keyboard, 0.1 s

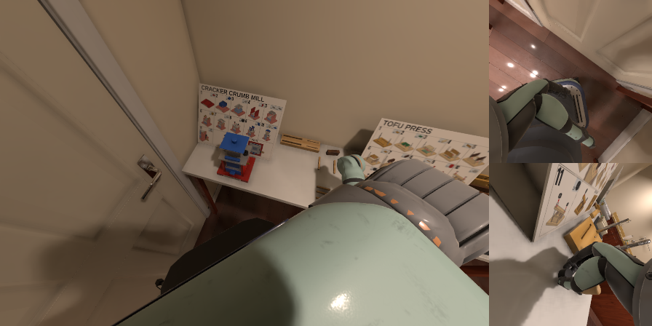R 491 699 281, -4 98 -20, 97 0 -22, 14, tips 13 25 104, 18 51 105, 3 52 105. L -262 945 -19, 34 51 79, 25 -86 44, 81, tips 13 10 103, 18 -89 104, 3 -90 105. Base. Head -29 57. Camera 1562, 0 84 54, 100 0 0

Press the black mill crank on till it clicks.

R> r3 x14
